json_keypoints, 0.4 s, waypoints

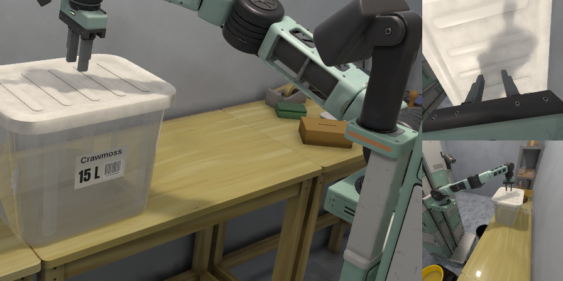R 861 127 1261, 11 4 -99, 99 -12 11, 38. Camera -140 855 1684, 58 -69 -43, -73 -68 12
{"arm": {"points": [847.0, 122.2, 1380.1, 832.0, 130.0, 1257.8, 889.4, 123.1, 1264.1]}}

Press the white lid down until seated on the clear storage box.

{"arm": {"points": [763.5, 89.4, 1424.7, 714.8, 101.1, 1298.5, 840.2, 86.2, 1312.7]}}
